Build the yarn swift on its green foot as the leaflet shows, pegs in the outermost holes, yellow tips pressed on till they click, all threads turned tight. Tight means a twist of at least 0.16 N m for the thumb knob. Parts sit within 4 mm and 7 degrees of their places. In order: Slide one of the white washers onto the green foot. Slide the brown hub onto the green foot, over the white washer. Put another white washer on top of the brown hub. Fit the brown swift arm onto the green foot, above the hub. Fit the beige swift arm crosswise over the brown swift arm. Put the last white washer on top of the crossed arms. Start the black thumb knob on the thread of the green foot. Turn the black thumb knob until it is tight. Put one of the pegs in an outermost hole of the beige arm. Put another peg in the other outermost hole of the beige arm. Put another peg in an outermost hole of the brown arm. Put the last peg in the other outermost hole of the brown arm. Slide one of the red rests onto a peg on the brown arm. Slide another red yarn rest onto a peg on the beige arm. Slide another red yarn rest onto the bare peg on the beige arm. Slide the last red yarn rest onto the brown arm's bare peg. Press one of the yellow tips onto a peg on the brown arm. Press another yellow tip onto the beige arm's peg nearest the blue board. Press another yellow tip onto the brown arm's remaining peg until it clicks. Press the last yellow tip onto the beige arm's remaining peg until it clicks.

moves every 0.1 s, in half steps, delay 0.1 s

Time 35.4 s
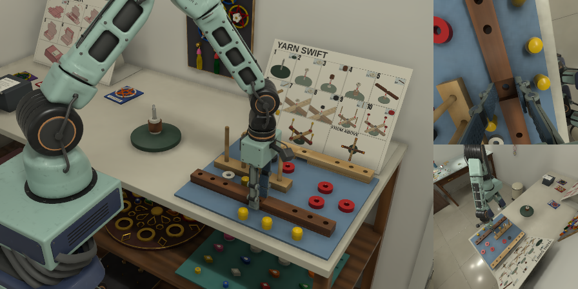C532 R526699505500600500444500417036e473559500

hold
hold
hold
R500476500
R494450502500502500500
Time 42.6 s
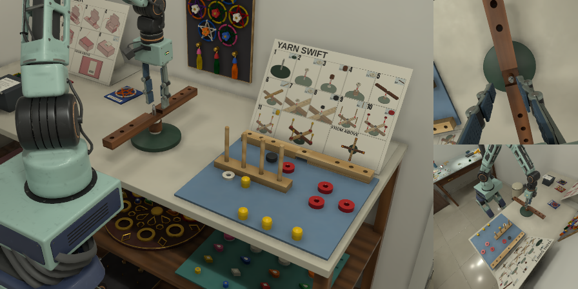C532 R458669586500600501414500552044e416552525

R606520473498458500500e561516516
R604522473500454500500e561518514
R604520473500450500500
R606520473500446500500
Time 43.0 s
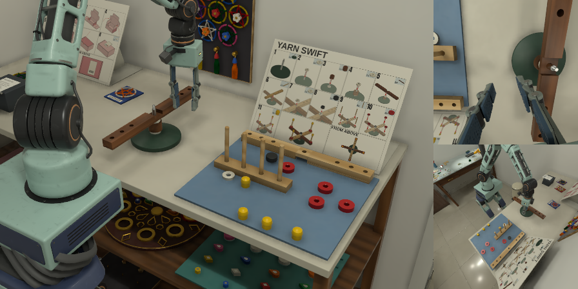C532 R480671580500600500403500525044e429554527

R604520473500444498500
R604520473500444498500
R605520475500446498500
R604520473500446498500
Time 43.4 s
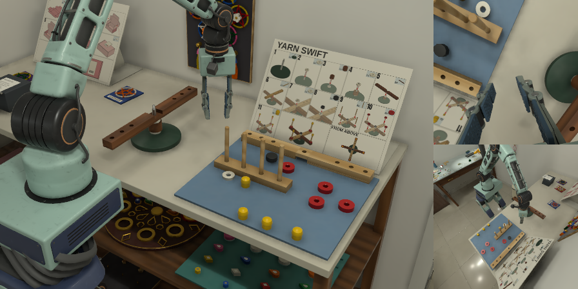C532 R503676575500600499401499484044e445560528

R602518473502446500500e572538491
R604518473502446500500
R604520473500450498500
R604520473500452498500
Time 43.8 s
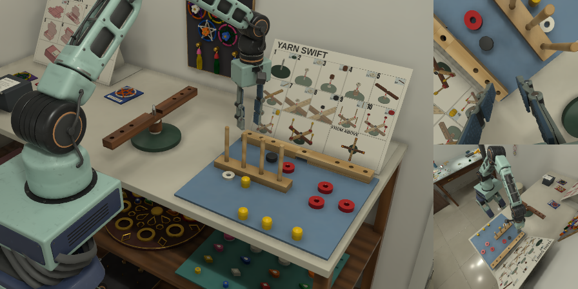C532 R526680569499600500416499446044e462569526

R602520473500456498500
R600524473500462498500
R577528481502474498500
R549528489502484500500
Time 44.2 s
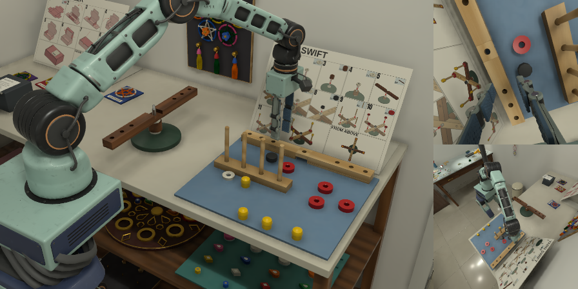C532 R548685563500600499438499422044e478582522

R524518494
hold
hold
hold
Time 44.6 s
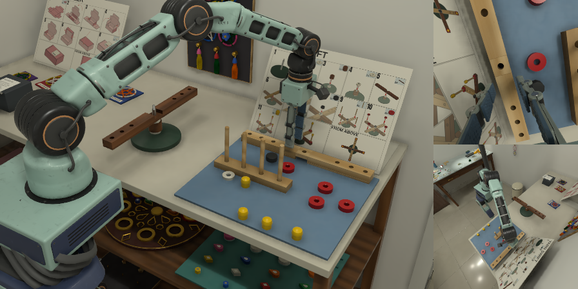C532 R555689562499600500444500417044e484589521

R500522502
R500542504
R500548504500498500500
R500538502
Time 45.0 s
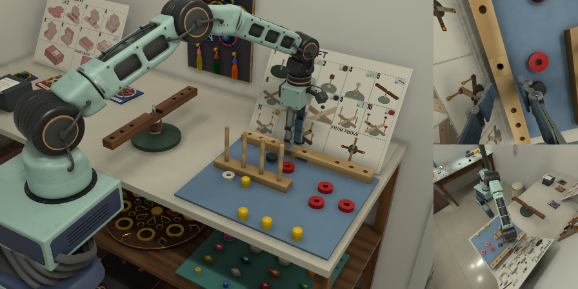C532 R555693562499600500444500417044e484591522

R500522500
R500508500
hold
hold
